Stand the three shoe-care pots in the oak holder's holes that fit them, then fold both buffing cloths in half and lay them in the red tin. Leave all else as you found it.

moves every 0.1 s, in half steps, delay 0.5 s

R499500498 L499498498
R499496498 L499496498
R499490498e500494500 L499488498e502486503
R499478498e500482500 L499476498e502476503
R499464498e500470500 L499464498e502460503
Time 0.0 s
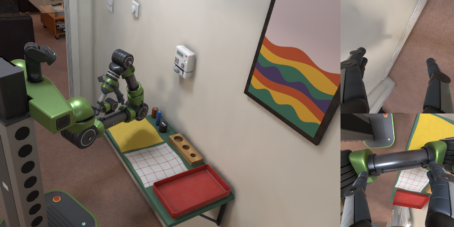C534 R451708559500600500562500579126t500425646i512574647m488574647e480732597 L437859717530588538446548431126t500575645i512426647m488426647e378788640

R498452497e500456500 L499452498e502450503
R498440497e500444500 L499440498e501444502
R498432497e500436500 L499430498e501442502
R499432498e500436500 L499430498e501440502
R499436498e500440500 L499432498e501438502
R499438498e500444500 L499438498e502436503
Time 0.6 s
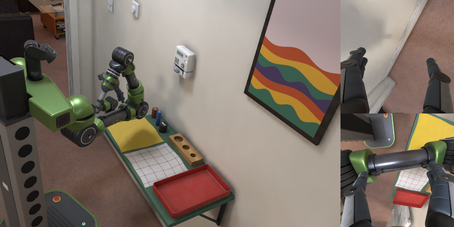C534 R452704559500600500562500579126t500425646i512574647m488574647e480730597 L437856717529588538446548431126t500575645i512426647m488426647e378786640

R499440498e500444500 L499438498e502436503
R499438498e500444500 L499438498e502436503
R499442498e500446500 L499440498e502436503
R499440498e500444500 L499438498e502436503
R499438498e500444500 L499438498e502436503
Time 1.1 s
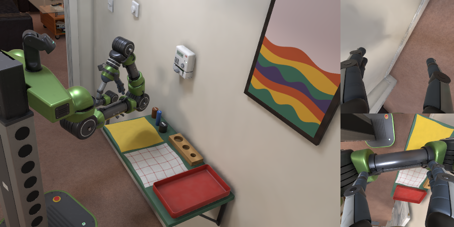C534 R451692559500600500562500579126t500425646i512574647m488574647e480717597 L437843717530588538446548431126t500575645i512426647m488426647e377775640

R499440498e500444500 L499438498e502436503
R498440497e500444500 L499438498e502436503
R498440497e500444500 L499438498e502436503
R498438497e500442500 L499438498e502436503
R499438498e500444500 L499438498e502436503
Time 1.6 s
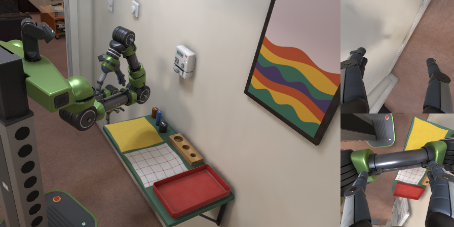C534 R452681559500600500562500579126t500425646i512574647m488574647e480706597 L437832717529588538446548431126t500575645i512426647m488426647e377764640

R499440498e500446500 L499438498e502436503
R499440498e500444500 L499438498e502436503
R499440498e500446500 L499438498e502436503
R499442498e500446500 L499440498e503436505
R499442498e500446500 L499440498e502436503
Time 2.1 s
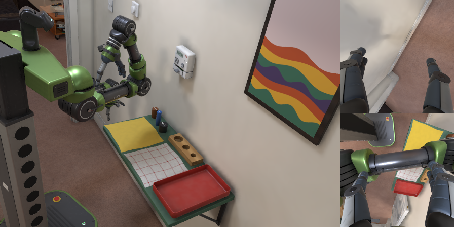C534 R451669559500600500562500579126t500425646i512574647m488574647e480694597 L437820717529588538446548431126t500575645i512426647m488426647e377753640

R498442497e500448500 L499442498e503436505
R498446497e499452498 L499446498e503436505
R498456497e499460498 L499454498e505436507
R499468498 L499466498e503450505
hold
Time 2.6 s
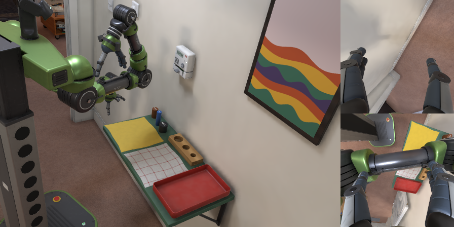C534 R452658559500600500562500579126t500425646i512574647m488574647e480683597 L437809717529588538446548431126t500575645i512426647m488426647e377741640

R499490498
hold
hold
hold
hold
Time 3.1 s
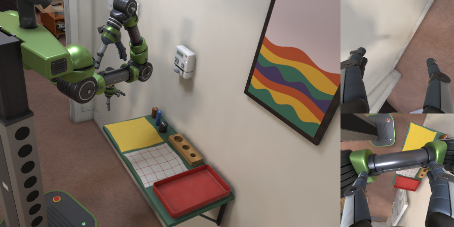C534 R451649559500600500562500579126t500425646i512574647m488574647e480674597 L437800717530588538446548431126t500575645i512426647m488426647e377730640

L499496498
R499494498 L499492498
R499484498e500490500 L499482498e502480503
R499472498e500478500 L499470498e502468503
R498458497e500464500 L499458498e502452503
R498448497e500452500 L499446498e502444503
R498436497e500440500 L499434498e502442503
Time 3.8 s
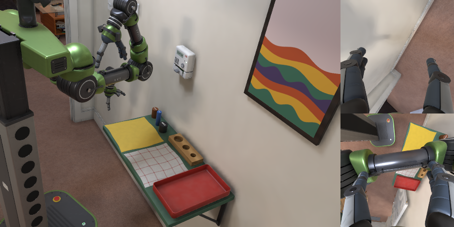C534 R452648559500600500562500579126t500425646i512574647m488574647e480673597 L437800717529588538446548431126t500575645i512426647m488426647e378729640

R498434497e500438500 L499432498e501440502
R498434497e500438500 L499432498e501440502
R499436498e500442500 L499436498e502440503
R499442498e500446500 L499440498e502440503
R499444498e500450500 L498444497e502440503
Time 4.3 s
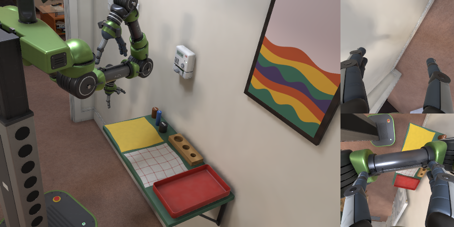C534 R452643559500600500562500579126t500425646i512574647m488574647e480667597 L438795717530588538446548431126t500575645i512426647m488426647e377724640

R498444497e500448500 L499442498e502438503
R498444497e500448500 L498442497e502438503
R498442497e500446500 L499438498e502436503
R498442497e500448500 L499440498e502436503
R499440498e500446500 L499438498e503436505
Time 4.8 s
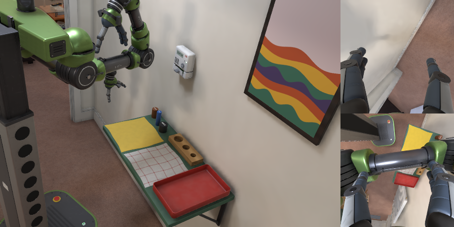C534 R452631559500600500562500579126t500425646i512574647m488574647e480655597 L438782717530588538446548431126t500575645i512426647m488426647e377713640

R499442498e500448500 L499442498e503436505
R499440498e500446500 L499440498e502438503
R498442497e500448500 L499442498e502438503
R498442497e500446500 L497440500e502440503
R498446497e500450500 L496444498e502440503
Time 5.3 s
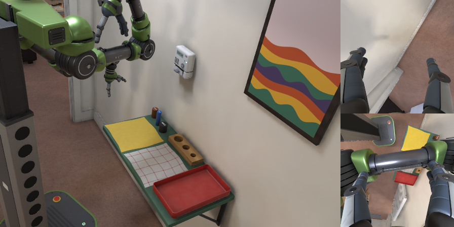C534 R452620559500600500562500579126t500425646i512574647m488574647e480644597 L438771717530588538446548431126t500575645i512426647m488426647e377702640

R498446497e500450500 L498444497e502438503
R497444500e500450500 L498442497e503436505
R499440498e500446500 L499438498e503436505
R499442498e500448500 L499440498e503436505
R498440497e500446500 L499440498e503438505
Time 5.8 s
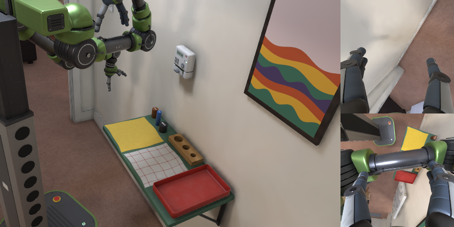C534 R452609559500600500562500579126t500425646i512574647m488574647e480633597 L438760717530588538446548431126t500575645i512426647m488426647e377691640

R498444497e500448500 L499442498e503438505
R498450497e499456498 L499448498e503438505
R498460497e499466498 L498460497e505440507
R498474497 L498474497e505456507
hold
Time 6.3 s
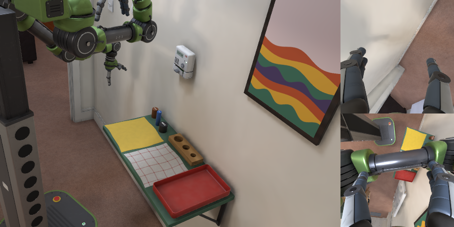C534 R452598559500600500562500579126t500425646i512574647m488574647e480622597 L437750717529588538446548431126t500575645i512426647m488426647e377681640

L499492498
hold
hold
R489512508495508513500t500508500i500492500m500492500 L494500495499496498500t500491500i500509500m500509500
R477528519490518527500t500512500i500488500m500488500 L486504490497494500500t500488500i500512500m500512500
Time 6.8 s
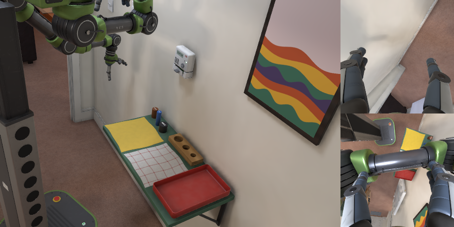C534 R452589559500600500562500579126t500425646i512574647m488574647e480614597 L437741717529588538446548431126t500575645i512426647m488426647e377670640

R464548533483528542500t500511500i500489500m500489500 L476510483494488499500t500489500i500511500m500511500
R458558544480538551500t500510499i500490499m500490499 L469512477494484499500t500489499i500511499m500511499
R455564551477544558500t500511500i500489500m500489500 L462516473492478499500t500489500i500511500m500511500
R454566557475548559500t500511500i500489500m500489500 L454520466489474498500t500489500i500511500m500511500
R457566560477550558500t500512500i500488500m500488500 L450518464489472498500t500488500i500512500m500512500
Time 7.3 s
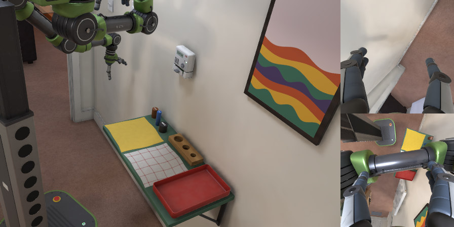C534 R451590560497600499563503578123t500429646i512569647m488569647e480614596 L437740717529588538446548430122t500570646i512431647m488431647e377669640

R459566563476552556500t500511500i500489500m500489500 L446518462489472498500t500489500i500512500m500512500
R463566565478554555500t500511500i500489500m500489500 L446516462489472498500t500489500i500512500m500512500
R467568567476554553500t500511500i500488500m500488500 L446516462488472496500t500488500i500512500m500512500
R473570570476554553500t500511500i500488500m500488500 L448514461489472495500t500488500i500512500m500512500
R476572571477556551500t500504500i500498500m500498500 L448512461489470495500t500497500i500502500m500502500
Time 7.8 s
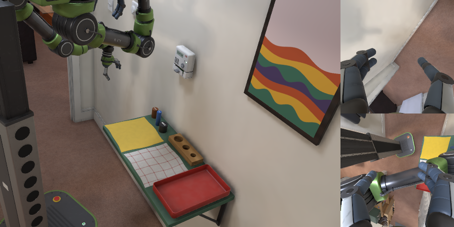C534 R442601569462592489574537557088t500447646i512552647m488552647e479638588 L431744712526590537456544422087t500553646i512448647m488448647e373674637

R479574571476556549500t500509498i500493499m500493499 L448512461489470495500t500486497i500511498m500511498
R481578570476558549500t500504500i500496500m500496500 L449510462491470494500t500497500i500502500m500502500
R482582569476558546500t500509498i500493499m500493499 L449510462491470494500t500486497i500511498m500511498
R483584566476558546500t500520495i500484497m500484497 L449510462490470492500t500501501i500499501m500499501
R486586564477558543500t500504499i500496499m500496499 L451510461490470492500t500502501i500499501m500499501
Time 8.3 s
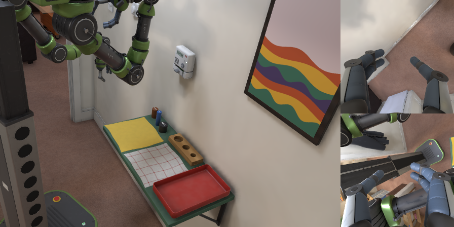C534 R435613582429571495568570523055t500463646i512535647m488535647e470666572 L421747705521592534473539412053t500536646i512466647m488466647e366680631

R487590561477558543500t500495502i500503501m500503501 L450512460489470491500i500497501m500497501
R485592559477558541500t500489503 L451512459489470491500
R483596556477558541500i500505501m500505501 L450512457489470491500
R480598551478558538500 L450512457489470491500t500501500
R478600545477560536500 L449512455490470492500
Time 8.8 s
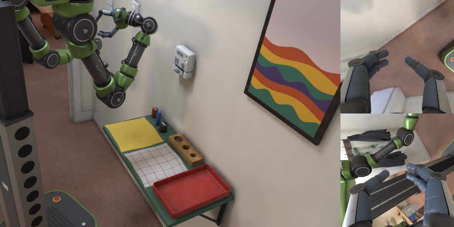C534 R431628596412545515544589488028t500479643i512524645m488524645e453686550 L411750698518593532492534406037t500527644i512472646m488472646e359686623

R473600538477560533500 L449512455488472494500
R470600531479560532500 L448512454488472494500
R467598523476558529500 L448510454487472495500
R466594514477558526500 L447510452487470495500
R466590507475556523500 L447510452487470495500
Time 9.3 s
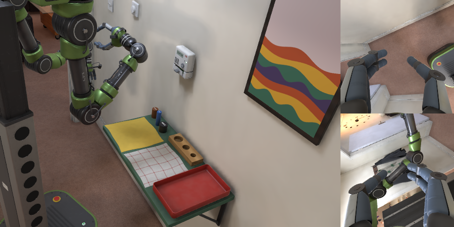C534 R428645608414525543509593463043t500469645i512530647m488530647e431695527 L402752690517594528513526404043t500531646i512470647m488470647e351690615

R466586500475554520500 L445510453488470496500
R471586494471550518500 L446508455488470496500
R474584491469546515500 L446508455489470498500
R483586493464544515500 L443508454487470499500
R488586494463542514500 L443506454487470499500
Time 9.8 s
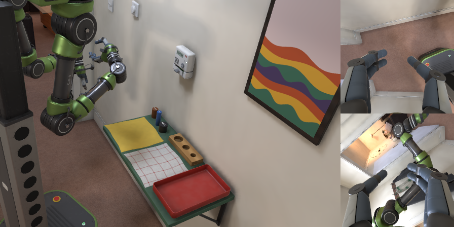C534 R423664615431518570473584453044t500469645i512530647m488530647e410692502 L392754682516596524532518407043t500531646i512470647m488470647e345693606

R495590496460540513500 L443506454488470501500
R497594500458536513500 L443506454488470501500
R500598503455536512500 L443506454490470502500
R501600504453536513500 L443504454488470504500
R500600507452536515500 L444502456488470504500
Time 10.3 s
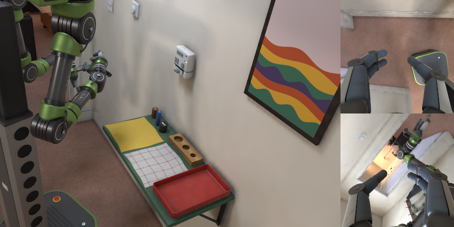C534 R418680615453526585449570450044t500469645i512530647m488530647e411683478 L381756673514597519551510414044t500531646i512470647m488470647e340695596

R501600509452536515500 L446502455488470504500
R500600507452538515500 L446502455488468504500
R499596506450538513500 L447502452489468505500
R497592502449540514500 L447500452489468505500
R494588502449542514500 L449500452489468505500
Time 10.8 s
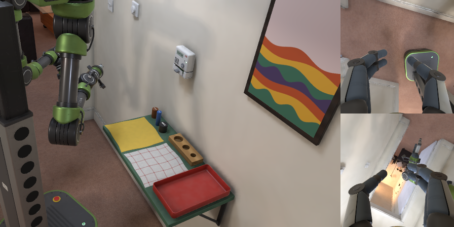C534 R418698616471547584431550448044t500469645i512530647m488530647e426682473 L371758664509599514567504425044t500531646i512470647m488470647e337695586

R489584498447544515500 L452498453491468504500
R484576494447546515500 L456498455491470504500
R478566489447546515500 L464498459491474504500
R472554485448546512500 L470498465493478505500
R471540484454540511500 L478498472493482505500
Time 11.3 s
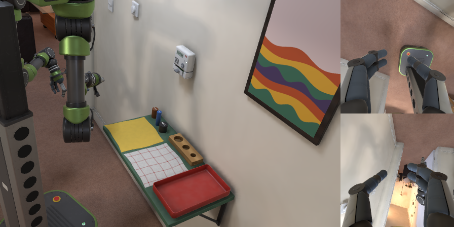C534 R419718617484569571415527455044t500469645i512530647m488530647e433687484 L360758655505600507581501441044t500531646i512470647m488470647e336694577

R474526484461530508500 L482498478495486503500
R481514487475520506500 L488498486
hold
hold
hold
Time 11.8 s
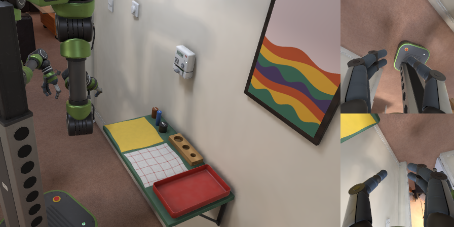C534 R416732615494588547403506477044t500469645i512530647m488530647e431693502 L353758647501600502590500456044t500531646i512470647m488470647e338693569

R500500497498500501500
hold
hold
B501500499
B505500493
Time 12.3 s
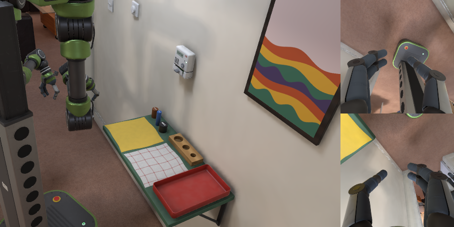C534 R413735613496594535401500488044t500469645i512530647m488530647e428694512 L351758645500600500592500461044t500531646i512470647m488470647e339692567

B513501481
B523501466
B533501453
B542501442
B548501433
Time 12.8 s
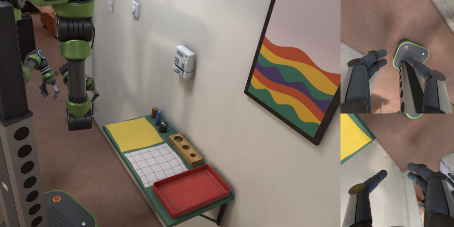C534 R413735613496594534401500488044t500469645i512530647m488530647e428694512 L351758646500600500592500461044t500531646i512470647m488470647e339692567

B552501426
B555500422
B555500421
B554500423
B550500428
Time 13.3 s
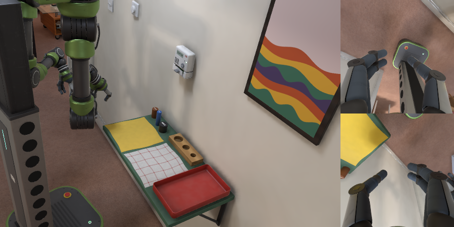C534 R433735617501594534400500503044t500469645i512530647m488530647e432694515 L376757659500600500585500447044t500531646i512470647m488470647e350692580

B545500436
B538501446
B529501457
B520501471
B510500485
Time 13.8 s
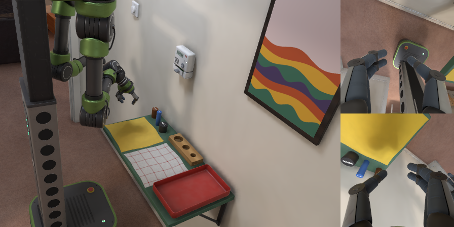C534 R470735618510594533405500530044t500469645i512530647m488530647e441694519 L428758673500600500567500426044t500531646i512470647m488470647e380692605

hold
hold
hold
hold
hold
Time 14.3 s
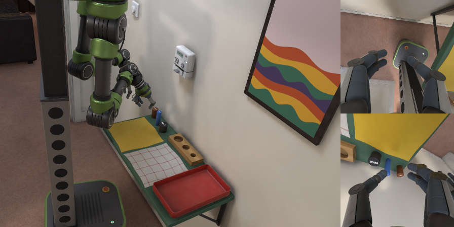C534 R492735613515594531411500545044t500469645i512530647m488530647e448694520 L458758675500600500555500416044t500531646i512470647m488470647e403692615

L502500499
hold
hold
hold
R509502506
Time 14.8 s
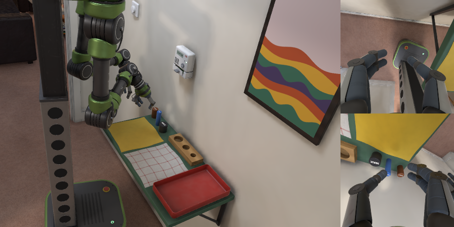C534 R491735613516594531411500545044t500469645i512530647m488530647e448694521 L458757674500600500554500416044t500531646i512470647m488470647e404692616

R525506514
R550512529500502500500
R568516538498502501500
R578518545
R584516546500502500500
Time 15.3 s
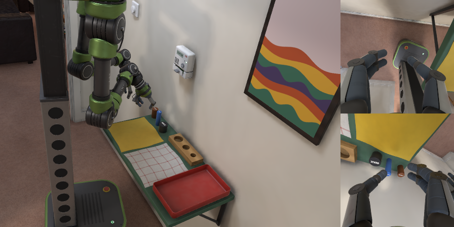C534 R492735613515594531411500545044t500469645i512530647m488530647e448694521 L458757674500600500554500416044t500531646i512470647m488470647e404692616

R584516543
R579518540
R561530528
R539542517
R517546507
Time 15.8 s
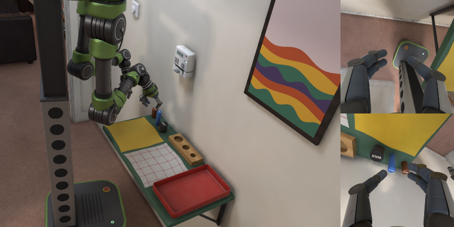C534 R502738619515594530411500546044t500469645i512530647m488530647e450695528 L458758674500600500554500416044t500531646i512470647m488470647e404692616

R507540503
R500526500
R499514498
hold
hold
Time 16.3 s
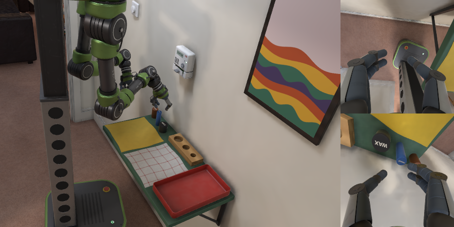C534 R515743626515594530411499546044t500469645i512530647m488530647e454694539 L458758674500600500554500416044t500531646i512470647m488470647e404692616

hold
hold
hold
hold
R498496497 L498498497
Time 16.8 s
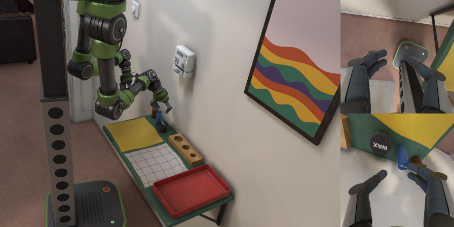C534 R515748626515594530411500546044t500469645i512530647m488530647e455694539 L458758674500600500554500416044t500531646i512470647m488470647e404692616

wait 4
R491502501
R483504504
R477512506
R477520506
R483528504
R490532502
R496528501
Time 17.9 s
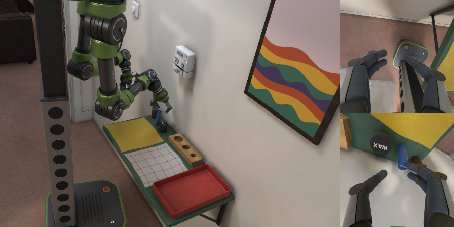C534 R515747626515594530411500546044t500469645i512530647m488530647e454694539 L458757674500600500554500416044t500531646i512470647m488470647e404692615

R499522498
R499514498
hold
hold
hold
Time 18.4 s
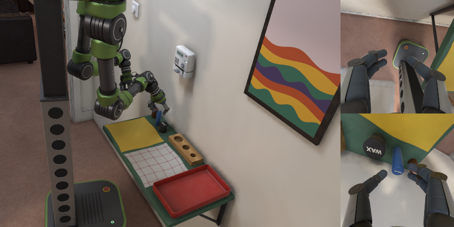C534 R512751627515594530411500546044t500469645i512530647m488530647e454694539 L458757674500600500554500416044t500531646i512470647m488470647e404692615

hold
Rt500505500i500495500m500495500
hold
Ri500495500m500495500
Rt500505500i500495500m500495500
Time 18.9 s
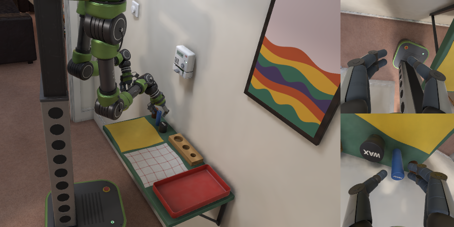C534 R512754627515594530411500546044t500469645i512530647m488530647e454694539 L458757674500600500554500416044t500531646i512470647m488470647e404692615

Rt500504500i500495500m500495500
Rt500504500i500495500m500495500
Rt500504500i500495500m500495500
Rt500504500i500495500m500495500
Rt500504500i500495500m500495500
Rt500501500i500499500m500499500
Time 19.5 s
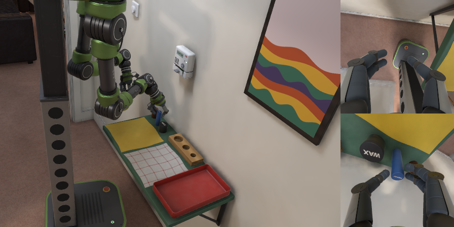C534 R512754627515594530411500546031t500475645i512524646m488524646e454694539 L458757674500600500554500416044t500531646i512470647m488470647e404692615

Rt500505499i500497499m500497499
Rt500510496i500493497m500493497
Rt500513494i500490496m500490496
Rt500512495
R499490498t500512496i500490497m500490497
R499478498
R498458497
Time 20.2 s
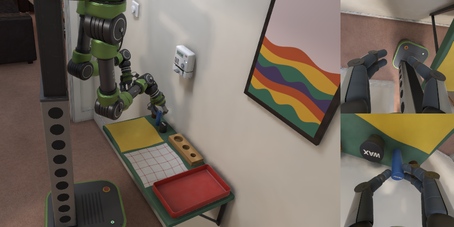C534 R512754627515594530411500546021t500480646i512518647m488518647e454694539 L458757674500600500554500416044t500531646i512470647m488470647e404692615

R499434496
R505414487
R516402474
R533412450
R554432418
